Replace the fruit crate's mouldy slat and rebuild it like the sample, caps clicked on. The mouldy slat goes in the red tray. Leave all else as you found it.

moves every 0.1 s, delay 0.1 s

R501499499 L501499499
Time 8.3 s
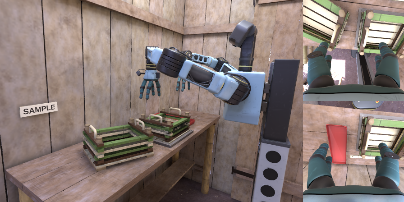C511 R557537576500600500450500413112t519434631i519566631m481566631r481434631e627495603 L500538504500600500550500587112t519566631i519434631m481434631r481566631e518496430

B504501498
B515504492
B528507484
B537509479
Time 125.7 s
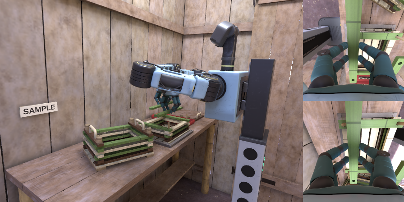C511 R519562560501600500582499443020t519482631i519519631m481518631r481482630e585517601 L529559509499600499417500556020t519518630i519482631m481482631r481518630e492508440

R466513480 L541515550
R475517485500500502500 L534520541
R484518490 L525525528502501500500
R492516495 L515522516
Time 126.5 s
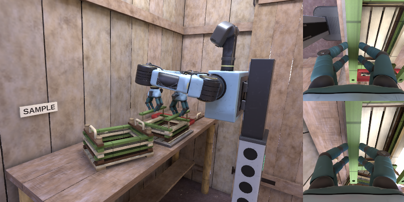C511 R507569553500600500582500443020t519482631i519519631m481518631r481482630e574519590 L543569528500600500418500557020t519518630i519482631m481482631r481518630e495510469

hold
R501503500500499500500 L502503500
R501507500 L503507500
R501511500 L502511500
R501514500500499500500 L502514499
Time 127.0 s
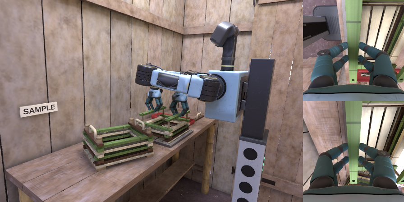C511 R507570553500600500582500443020t519482631i519519631m481518631r481482630e574520590 L544570528500600500418499557020t519518630i519482631m481482631r481518630e495510470

R501519500 L501519499t500486495i500524489r500478490
R501523500 L501523499
R501522500 L501522499
R501518499 L501518500
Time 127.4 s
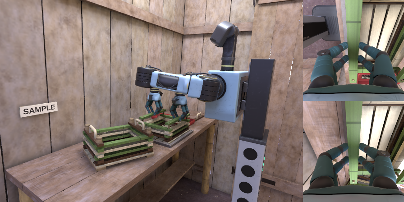C511 R507576553500600500583500444020t519482631i519519631m481518631r481482630e574523590 L544576528500600500418500557020t519518630i519482631m481482631r481518630e495513470

L501511500
R501505499
hold
hold
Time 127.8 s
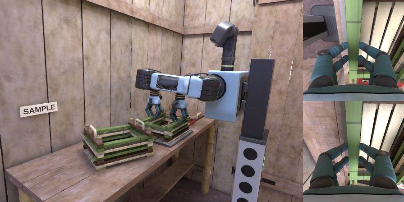C511 R507581553500600500583500444020t519482631i519519631m481518631r481482630e574525590 L544580528500600500418500557020t519518630i519482631m481482631r481518630e495515471

hold
R501500500t500507498i500487496m500488496r500511496 L501500500t500493498i500512496m500512496r500488496
R501501500t500499500i500500501m500499500r500499500 L501501500t501500500i500501500m500501500r500501500
Rt500498500i500502500m500502500r500498500 Lt500502500i500498500m500498500r500502500
R501500500t500496500i500504500m500504500r500496500 L501499499t500504500i500496500m500496500r500504500
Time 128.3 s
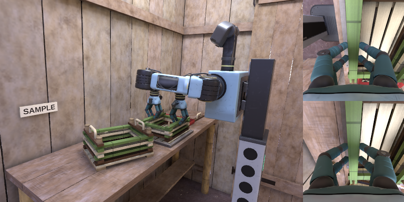C511 R507581553500600500583500444023t519480631i519520631m481520631r481480631e574525590 L544581528500600500418499557023t519520631i519480631m481480631r481520631e495515471

R501493500t500493500i500507499m500508500r500493500 L501492499t500507500i500493500m500493500r500506500
R502483500t500493500i500507499r500493500 L500482499t500507500i500493500m500493500r500506500
R506473504i500504500r500496500 L495471498t500504500i500496500m500496500e499484492
R513469510m500502500 L488464497i500498500
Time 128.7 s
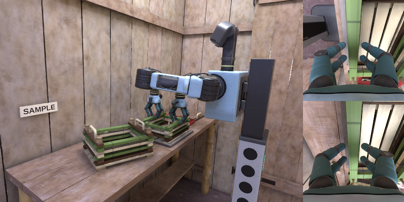C511 R507578553500600500583500444036t519474631i519526631m481526631r481474631e574524590 L544578528500600500418499557036t519526631i519474631m481474631r481525631e495515470

R525471521 L473465494
R536476530e534488530 L459470492
R544482538 L447476490
R548487541 L440479488
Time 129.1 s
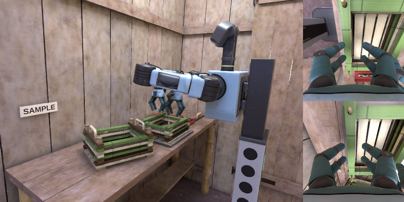C511 R515569561500600500583500444038t519473631i519527631m481527631r481473631e580520597 L534567526500600501418500557037t519527631i519473631m481473631r481527631e493509463

R551491543 L437482487
R551494544 L435482486
R552496544 L435482486
R552499544 L435482486
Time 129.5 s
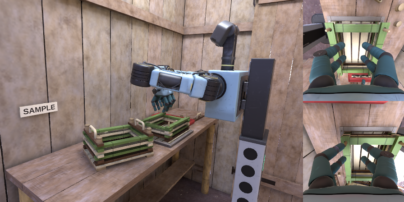C511 R530566575499600500583501444038t519473631i519527631m481527631r481473631e597519608 L514561522500600501418500557037t519527631i519473631m481473631r481527631e491509450

R552501544 L435482486
R552504544500501499500 L435482487
R551507544 L435482486
R551510543 L435484486
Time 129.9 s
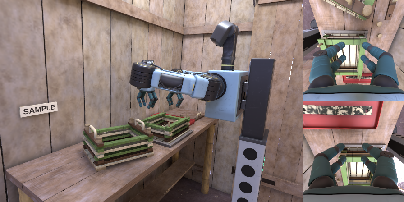C511 R547567589499600500583500444038t519473631i519527631m481527631r481473631e617519613 L493555518501600501418500557038t519527631i519473631m481473631r481527631e491509442

R551512543 L435489486
R551513543 L435497486
R550512543 L435508487
R550512543 L436517487
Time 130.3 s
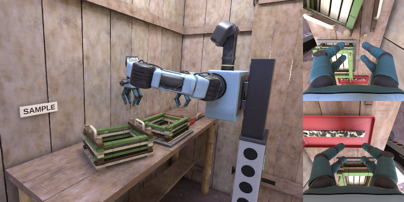C511 R565571606499600499582500443038t519473631i519527631m481527631r481473631e641521612 L469552513501600501418500557038t519527631i519473631m481473631r481527631e492509440

R550512543 L437523487
R550512543 L438526487
R550512542 L439527487
R550512542e534499482 L443529488
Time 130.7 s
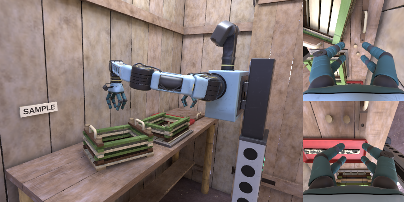C511 R579575618500600500582500443038t519473631i519527631m481527631r481473631e653520608 L451558509501600501418501557038t519527631i519473631m481473631r481527631e491511443

R550513542e529500484 L453535490
R549515542e524500485 L466543492
R546518538e519500488 L481552495
R540522533e513500491 L491558497
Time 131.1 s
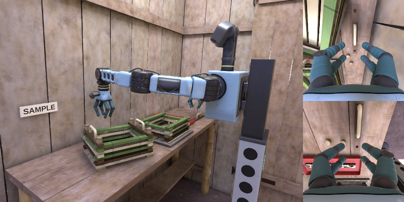C511 R595579632500600499583500444038t519473631i519527631m481527631r481473631e664520602 L436570506501600501418500557038t519527631i519473631m481473631r481527631e491516451

R530525524e508500495 L497554499
R519525515e502501499 L500544499
R510518508e500501501 L500527499
Re499501501 L501514499500499500500
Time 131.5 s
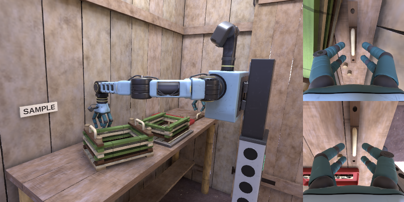C511 R604587641500600499583500444038t519473631i519527631m481527631r481473631e667520599 L435586506500600500418500557038t519527631i519473631m481473631r481527631e491523453

R502502500
hold
hold
hold
hold
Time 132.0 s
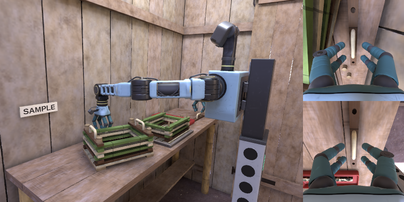C511 R605589641500600500582500443038t519473631i519527631m481527631r481473631e668520599 L435589506500600500417500556038t519527631i519473631m481473631r481527631e491525454

hold
R499499498 L501499498
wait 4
R501508499500501500500 L500508499
R502517498500502500500 L500518499500499500500
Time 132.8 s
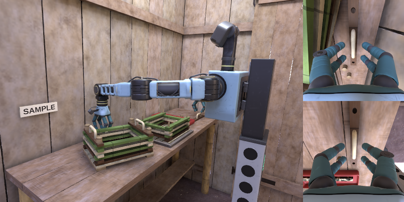C511 R604589641500600500582500443038t519473631i519527631m481527631r481473631e667520599 L435589506500600500417500556038t519527631i519473631m481473631r481527631e491525454

R502529498 L500530500
R501535499 L500536499
R501533499 L501533499
R501525499t500505500i500495500m500495500r500504500 L501525499t500496500i500505500m500505500r500496500
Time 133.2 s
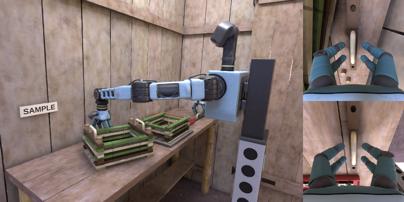C511 R605597641500600500581500442038t519473631i519527631m481527631r481473631e666521600 L435596506500600500417500556038t519527631i519473631m481473631r481527631e491528456

R501515499 L501515499
Rt500505500i500495500m500495500 Lt500496500i500505500m500505500r500496500
Rt500505500i500495500m500495500r500504500 Lt500496500i500505500m500505500r500496500
Rt500505500i500495500m500495500r500504500 Lt500496500i500505500m500505500r500496500
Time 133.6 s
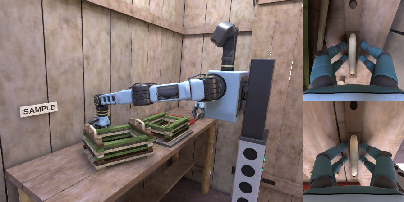C511 R605604641500600500581500442029t519477631i519523631m481523631r481477631e665521601 L435603506500600500417500556029t519523631i519477631m481478631r481523631e492532457

Rt500505500i500495500m500495500 Lt500496500i500505500m500505500r500496500
Rt499500500i500499500m500495500r500504501 L501500499t500499500i500502500m500501500r500496500
Rt500501499i500498499m500498499r500501500 Lt500498499i500506498m500506498r500495499
R500499498500499500500t500507497i500489496m500490496r500509497 L501498499t500492497i500515494m500515494r500486495
R498490497500496500500t500514495i500480492m500481492r500518492 L501489499500503500500t500486495i500523490m500523490r500478491
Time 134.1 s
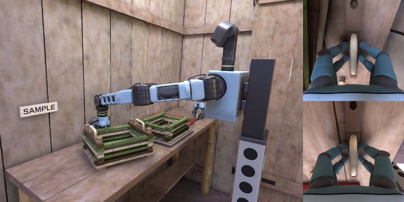C511 R605603641500600500582500442023t519480631i519520631m481519631r481480631e665521601 L435603506500600500417500556022t519520631i519481631m481481631r481520631e492532457

R496479493500492500500t500517494i500476490m500476490r500524490 L500476499500507500500t500485494i500523489m500524489r500476489
R489468485500487500500m500477490 L500460498500514500500i500522490m500523490r500477490
R482463477500482500500i500476490r500522491 L501448498500519500500
R475464469500478500500 L503441499500522500500t500486495
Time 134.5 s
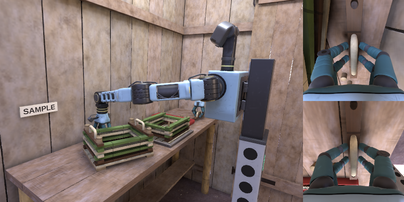C511 R603599639500600500586500448020t519482630i519518631m481518631r481481630e666521601 L435598506500600500421500561020t519519630i519483630m481483631r481519631e491529456

R471467465500477500500 L506439499500523500500
R469471461500477500500 L512440500500523500500e499472488
R468473460500477500500 L520442501500523500500e500473484
R468473459499476500500 L530447503500523500500e501475481
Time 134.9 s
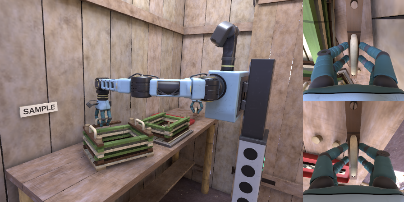C511 R594588629500600500596500471020t519482630i519518631m481518631r481481630e665520601 L436578506500600500439500579020t519519630i519483630m481483631r481519631e490521452

R468474459499476500500 L539453504500524499500
R468474460499476500500 L546459504500524499500
R468474460500477500500 L551464505500524499500
R468474459500477500500 L554467505500523499500
